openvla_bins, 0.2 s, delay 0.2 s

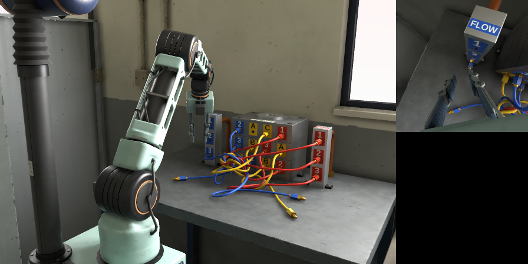R 3 17 1429, -2 82 57, 100 -1 5, 34. Base. Camera 474, 0 -97 -23

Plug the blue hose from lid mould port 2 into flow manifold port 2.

120 124 118 127 99 120 62 128 128 128
